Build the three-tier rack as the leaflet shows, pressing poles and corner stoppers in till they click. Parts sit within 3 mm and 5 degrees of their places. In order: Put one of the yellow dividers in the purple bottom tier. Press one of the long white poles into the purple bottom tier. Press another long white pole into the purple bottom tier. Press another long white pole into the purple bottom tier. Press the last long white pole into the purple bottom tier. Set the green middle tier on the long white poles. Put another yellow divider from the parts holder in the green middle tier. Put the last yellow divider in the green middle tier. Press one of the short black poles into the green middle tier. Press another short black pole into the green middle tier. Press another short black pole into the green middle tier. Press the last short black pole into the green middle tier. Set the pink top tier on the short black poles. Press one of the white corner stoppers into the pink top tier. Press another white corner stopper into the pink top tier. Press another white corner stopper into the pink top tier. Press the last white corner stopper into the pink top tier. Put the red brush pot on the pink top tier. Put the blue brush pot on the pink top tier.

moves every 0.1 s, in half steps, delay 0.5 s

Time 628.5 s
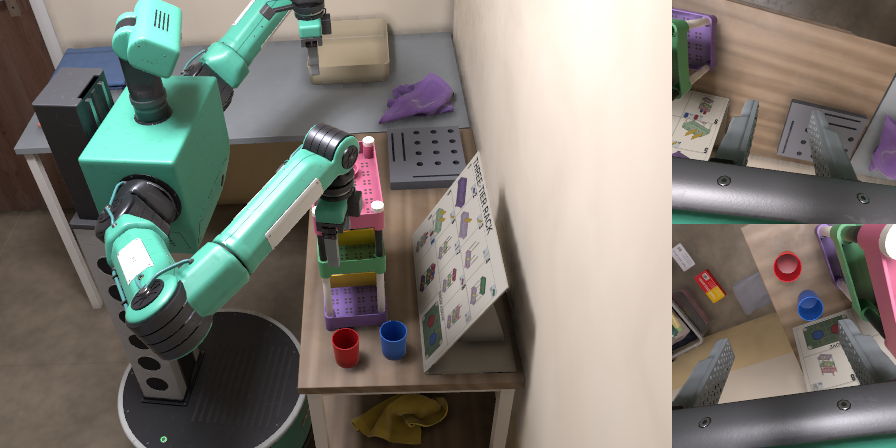C542 R482732495500600499521501598088e423695427 L471711626499600500495500600042e456691711

R498608500 L500528502
R498606500 L498514502
R496604499
R496594499e510534500
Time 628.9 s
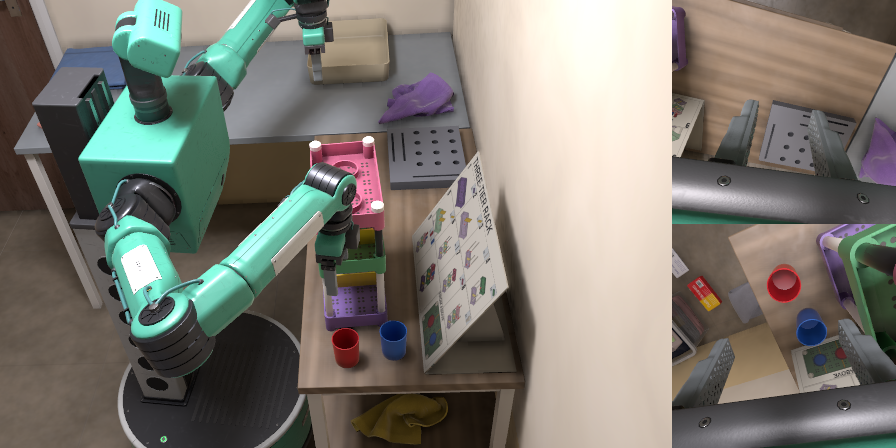C542 R481755496500600500521500598088e424704424 L471724636500600500495500600042e448702720

R498580500e508526500
R500556500
R498534500
R498512500
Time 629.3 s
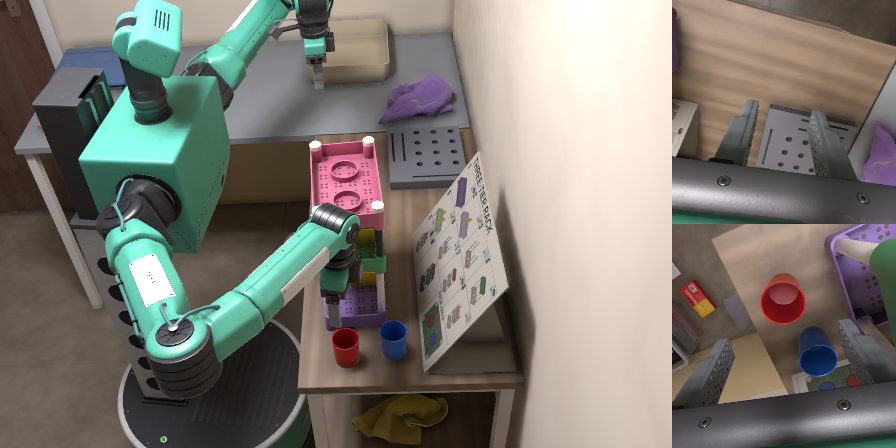C542 R481777496499600500521500598088e426714423 L471728637500600500495500600042e447704721

hold
R498498502
hold
hold
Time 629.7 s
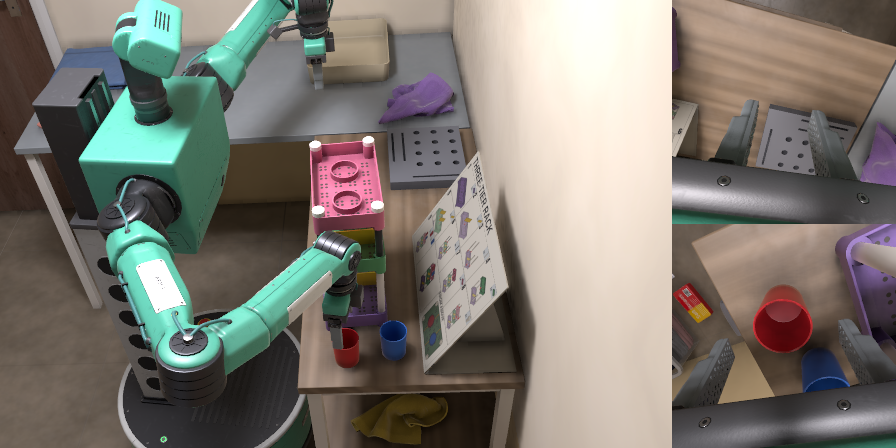C542 R481791496500600500521500598088e427718423 L471728637500600500495500600042e447704721

hold
L498498498
hold
L496498497
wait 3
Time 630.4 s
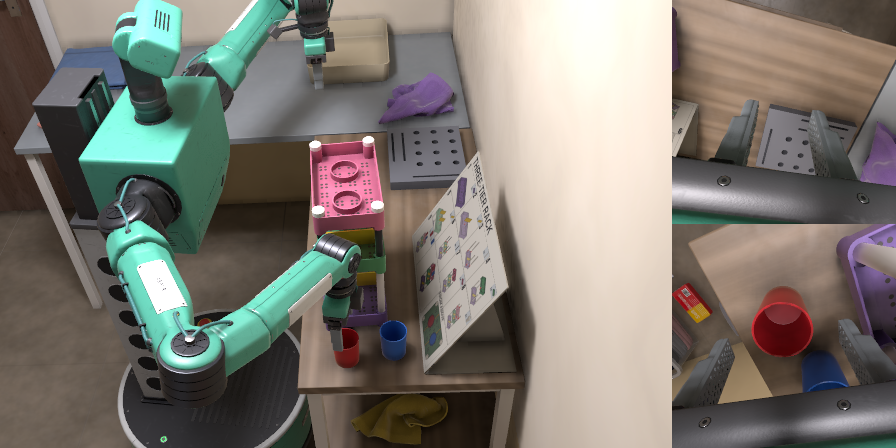C542 R481791496500600500521500598088e427719423 L471728637500600500495500600042e447704721

R500510498
R503524494
R503542494
R503554496
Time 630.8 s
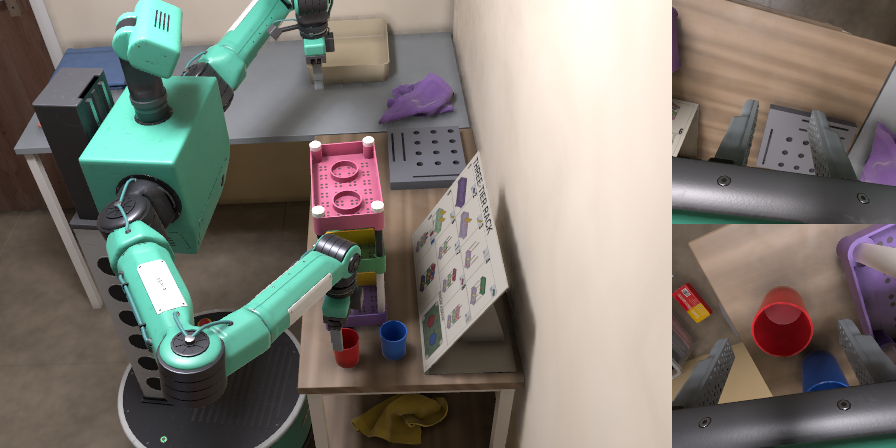C542 R481791496500600500521500598088e427719423 L471728636500600500495500600042e447704721

R500548498
R498532500
R498516500
hold
L498500500
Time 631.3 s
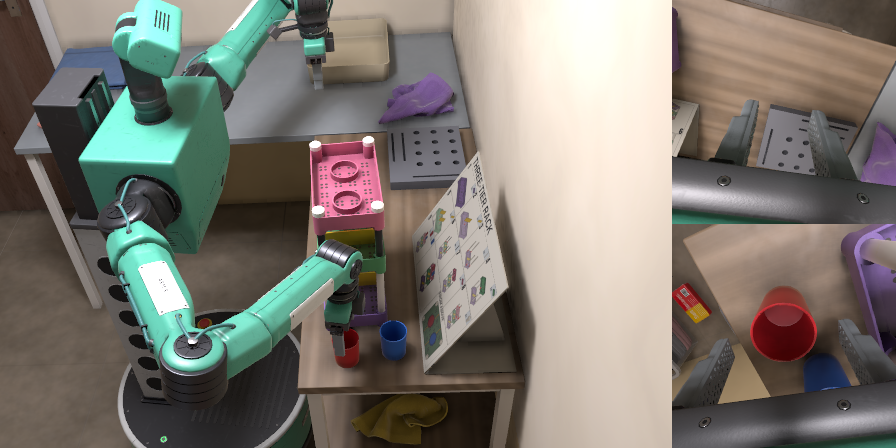C542 R482797495500600500521500598088e428722424 L471728636500600500495500600042e447704721

R498498500500500500460
R498498500500500500460
R498498500500500500460 L498498500
R498498500500500498460
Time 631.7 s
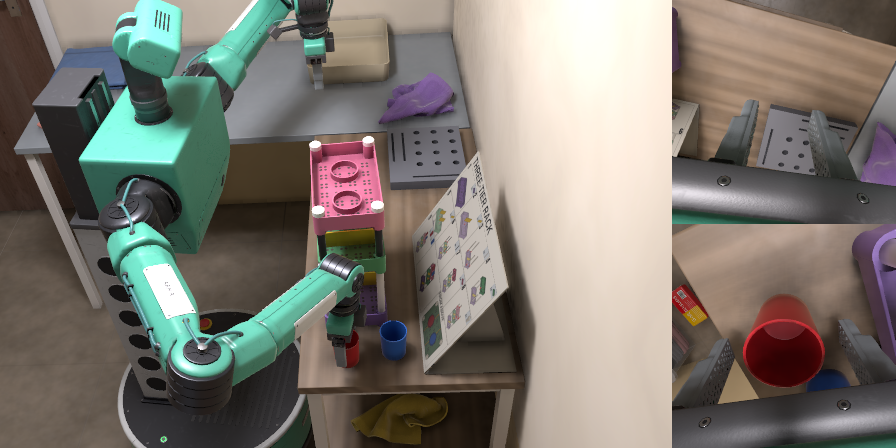C542 R482804495500600500521500598088e429724424 L471728636500600500495500600042e447704721

R498498500500500498490
R498498500500500500490
R500498500500500500490
hold
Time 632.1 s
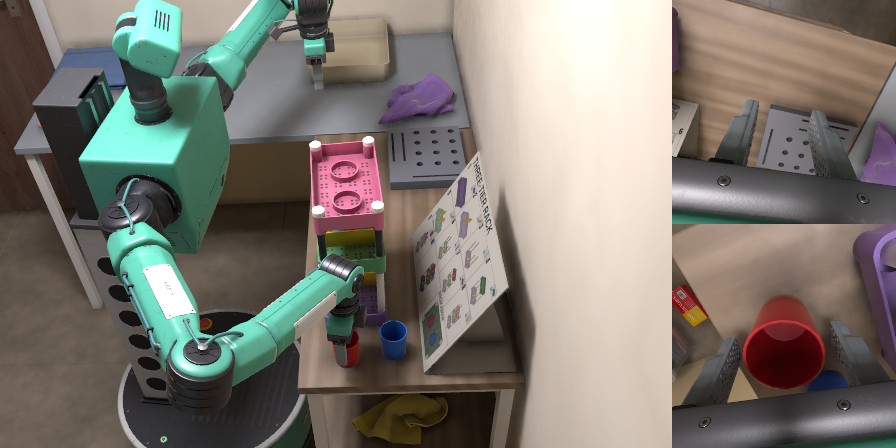C542 R482804495500600500521500598057e429724424 L471728636500600500495500600042e447704721

hold
hold
hold
hold
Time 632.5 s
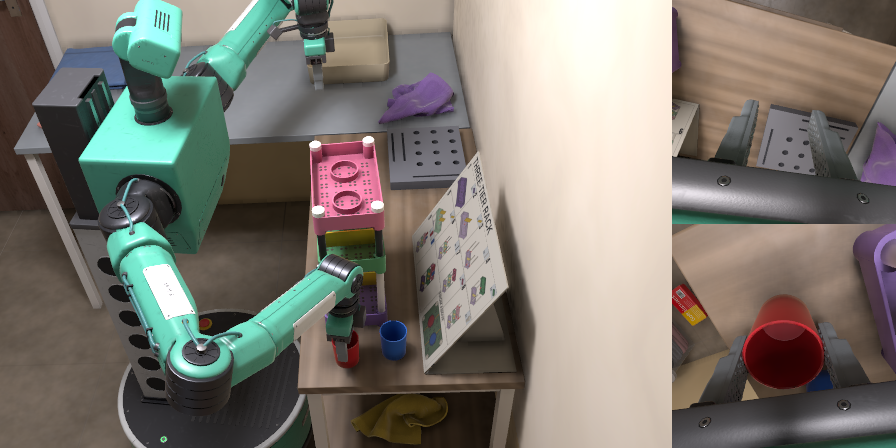C542 R482803495500600500521500598057e429724424 L471728636500600500495500600042e447704721

R498480500e502488502
R498458500e496478499
R498426502e491468496
R498402502e492464500
R498386500e491458502
R498386500e491460502
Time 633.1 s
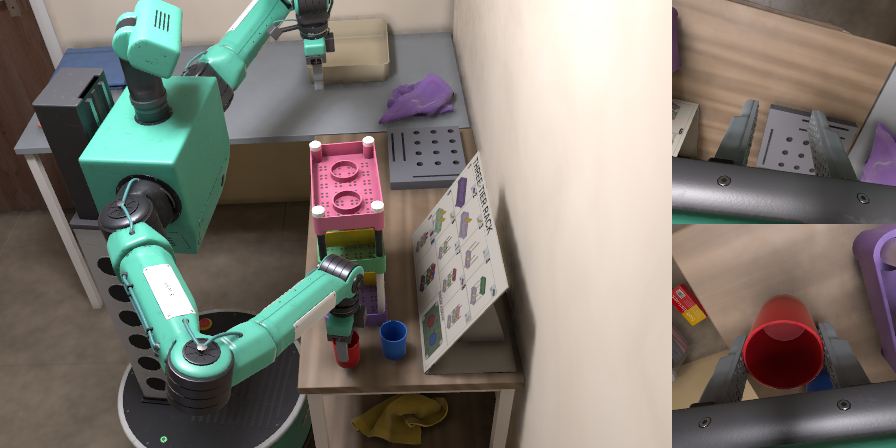C542 R482802495500600500521500598057e429724424 L471728636500600500495500600042e447704721

R500384502e495458505
R499384504e498456508
R499384506e502456511
R498384508e504456513
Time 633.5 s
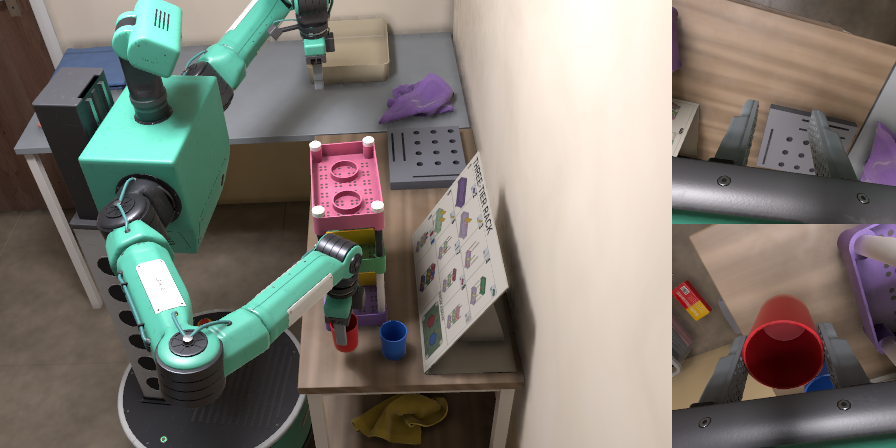C542 R482784495501600500521500598057e426716423 L471728636500600500495500600042e447704721

R498384510e507456516
R498384512e510452520
R499384516e512448523
R500386520e517448528
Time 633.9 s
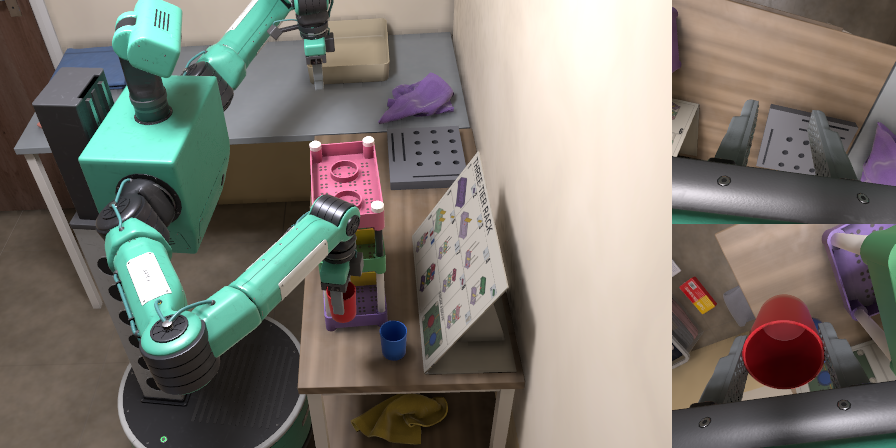C542 R482760496501600500521500598057e424707424 L471728636500600500495500600042e447703721

R501388527e522448533
R500390533e525444540
R500394543e528442546
R499398555e524428556
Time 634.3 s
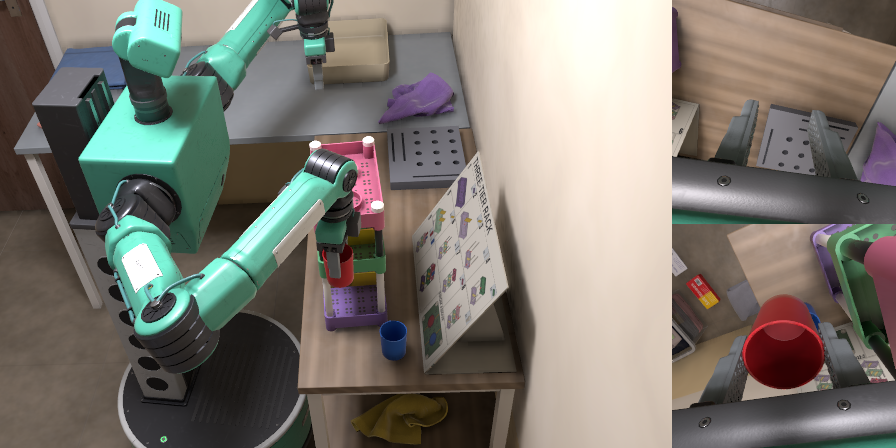C542 R482733499500600500521500598057e425697427 L471728636500600500495500600042e447704721

R502414572e522420565
R504430586e529428571
R503460598e540448575
R504486607e546462576
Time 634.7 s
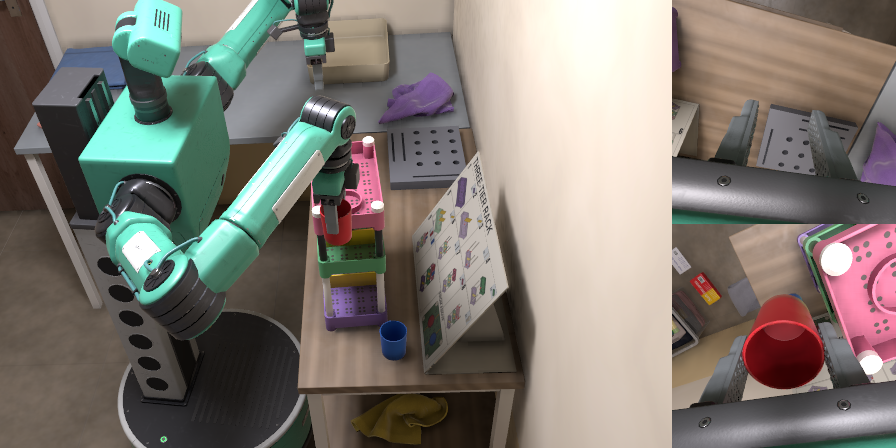C542 R483713505500600500521500598057e430686435 L471728636500600500495500600042e447704721

R505508611500500500500e550472577
R503522611e550478577
R502536606e549488573
R501548598e546496566
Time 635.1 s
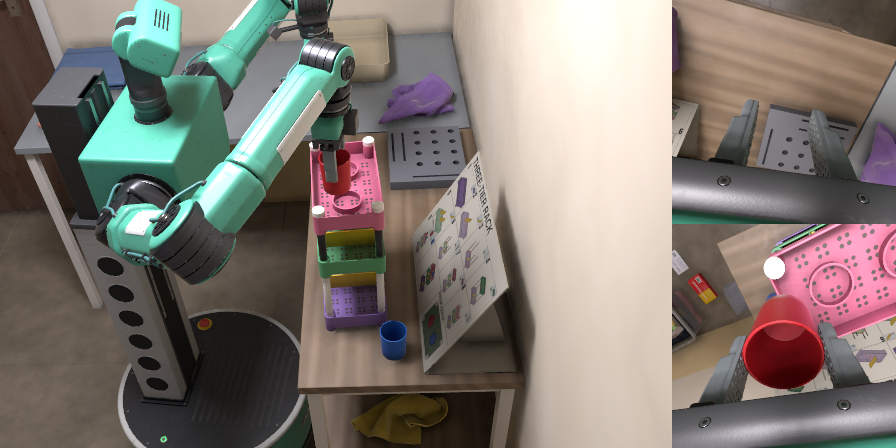C542 R484699522500600500521500598057e435671449 L471728636500600500495500600042e447704721

R501560576
R501566549
R500554522
R497536506
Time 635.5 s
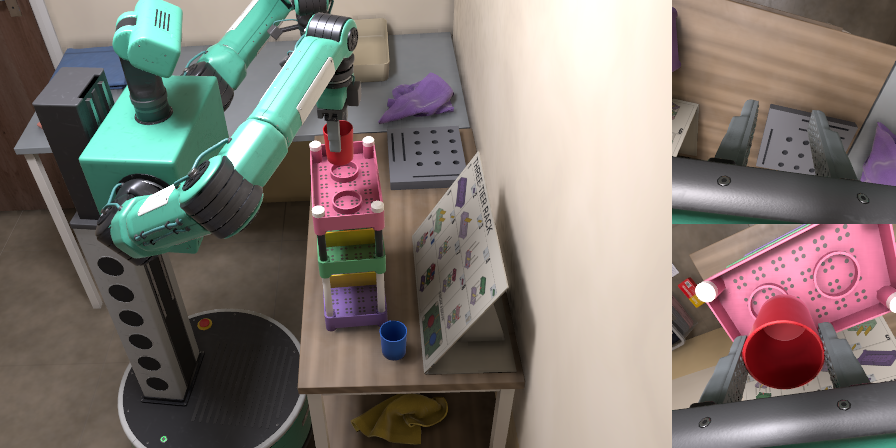C542 R485703545500600499521501598057e445666465 L471728636500600500495500600042e447704721

R496516499
hold
hold
hold
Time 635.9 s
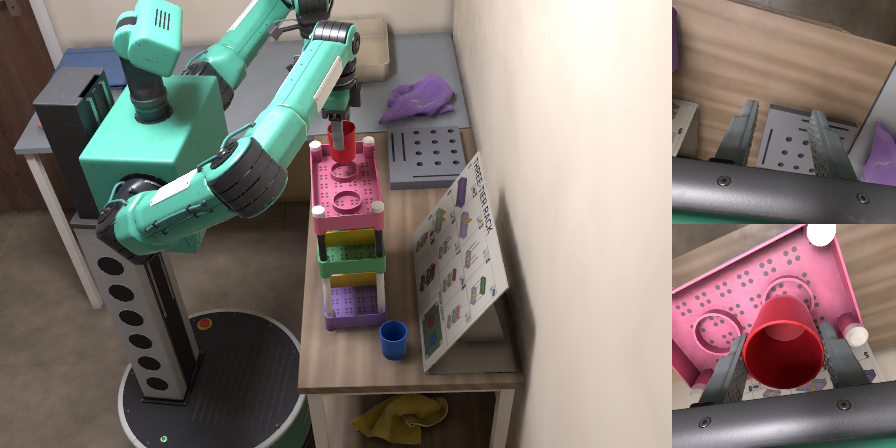C542 R486716558500600500521500598057e452668472 L471728636500600500495500600042e447704721

hold
hold
R497500495
R497500493
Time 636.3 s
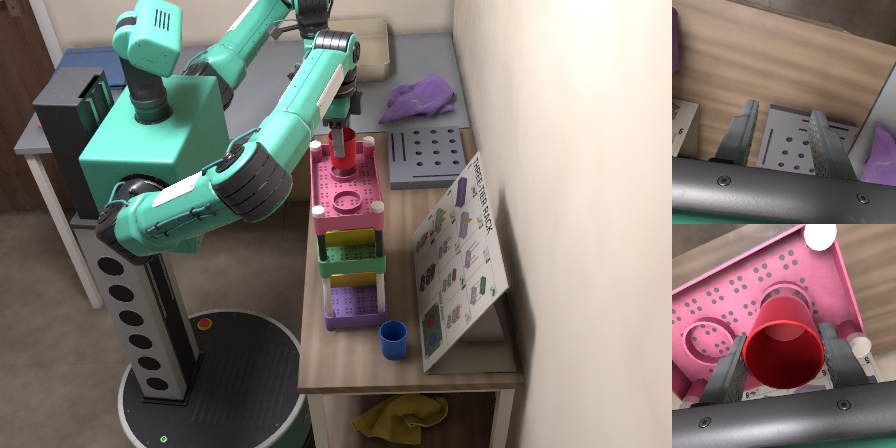C542 R486717558500600500521500598057e453669472 L471728636500600500495500600042e447704721

hold
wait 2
R496508501
R496518501
R498526502e506506501
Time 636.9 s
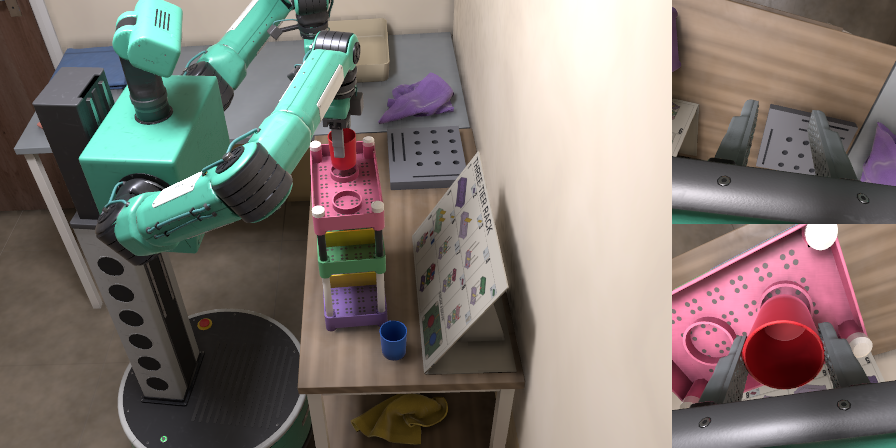C542 R486718557500600500521500598057e453669471 L471728636500600500495500600042e447704721

R498526500
R496524499
R496520497
hold
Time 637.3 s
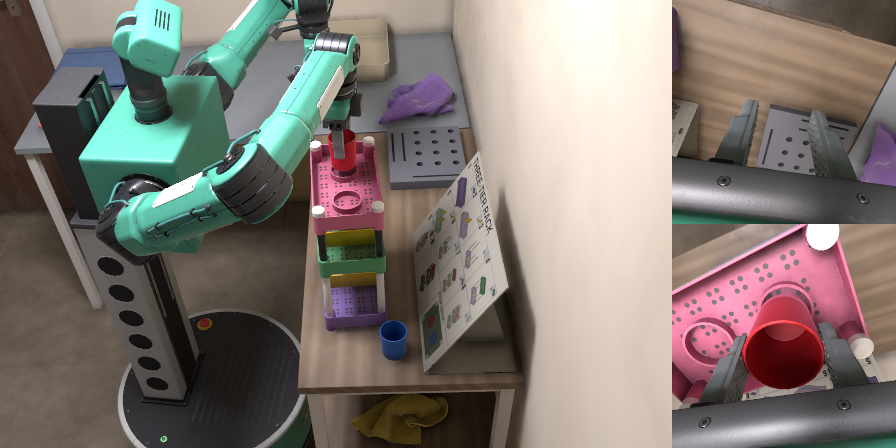C542 R486720558500600500521500598057e453670471 L471728636500600500495500600042e447704721

R498502498
hold
hold
R496500497500500500521
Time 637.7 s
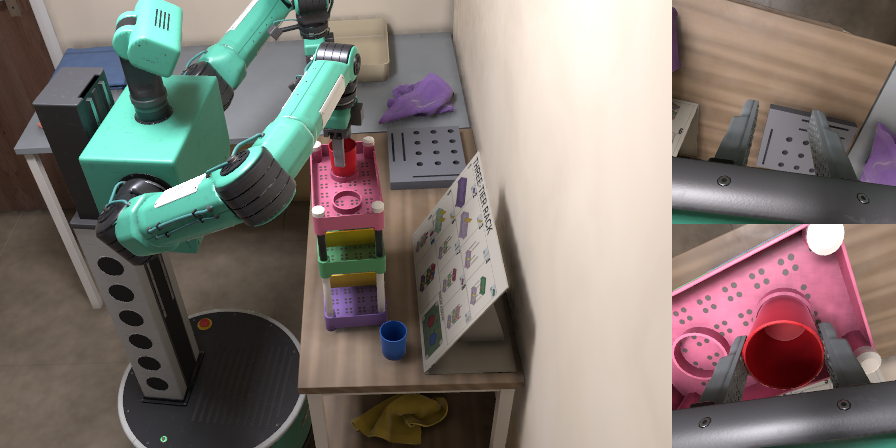C542 R486725558500600500521500598057e454671471 L471728636500600500495500600042e447704721

hold
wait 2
R498490500
R498474500
R499450496500500502500
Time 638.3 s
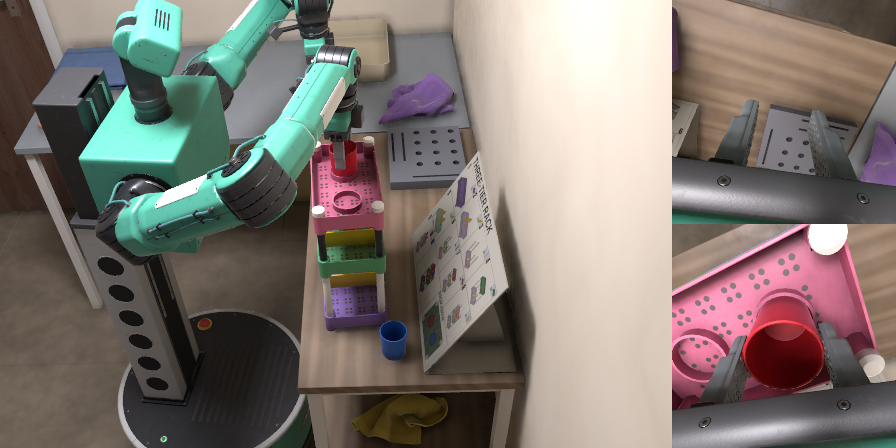C542 R486725558500600500521500598071e454671471 L471728636500600500495500600042e447704721

R500424488e483478503
R506418469501500506510e479482492
R518430440502500509500e481498474
R529454416504500513500e488516459
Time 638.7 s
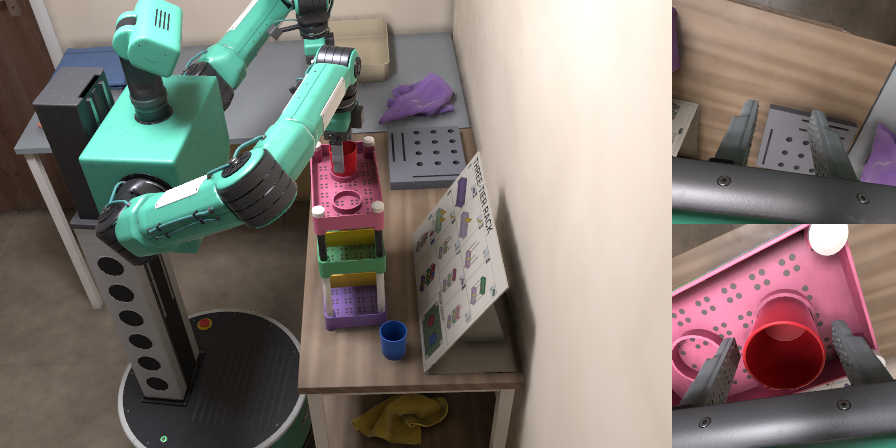C542 R486724558500600500521500598078e454671471 L471728636500600500495500600042e447704721

R533476403503500515500e491526453
R534492397503502517500e495534452
R534502397503500517500e492532456
R532510398503500517500e485516464
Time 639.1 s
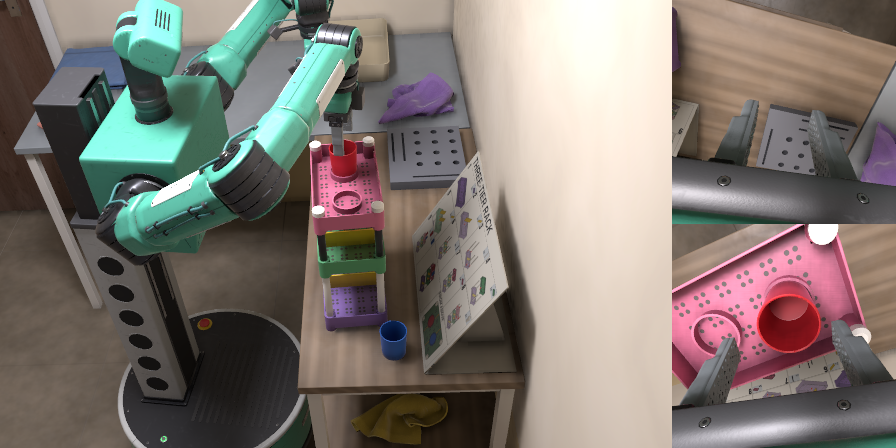C542 R487710554497600500520500598088e450668469 L471728637500600500495500600042e447704721

R532516400503500515500e479502473
R531524402503500515500e482504476
R531534404501500515500e494516478
R529552412502500513500e497516483
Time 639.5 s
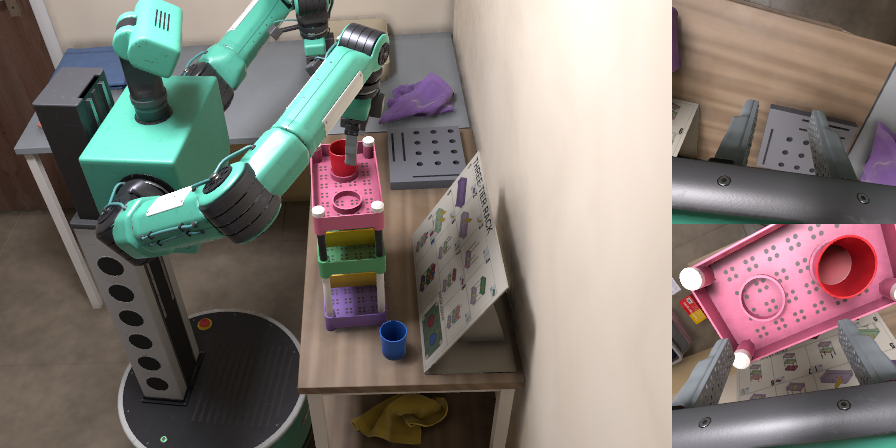C542 R495706534486599503521500598088e448674459 L471728636500600500495500600042e447704721

R526570428502500511500e501524482
R517584446500500508500e508534481
R508598469e512542480
R501606486500500502500e514544482
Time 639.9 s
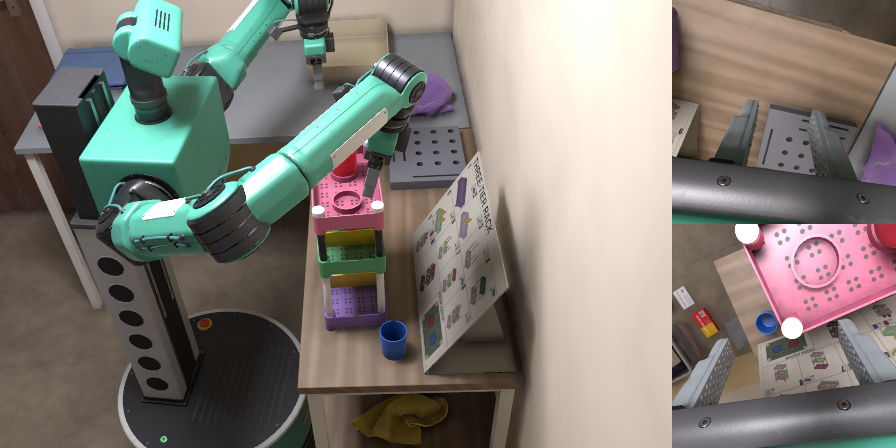C542 R502710513474596506521499598088e444675453 L471728636500600500495500600042e447704721

R499608496e514546482
R498608500e515544487
R498606502e514544489
R498608500e517556487
